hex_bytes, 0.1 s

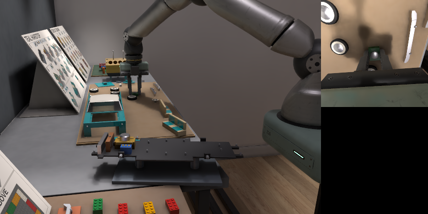R -105 300 1165, 0 100 0, 99 0 17, 25. Base. Camera 323, 0 30 95, 100 0 0

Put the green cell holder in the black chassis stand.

7F780279A800800800FFF800800800
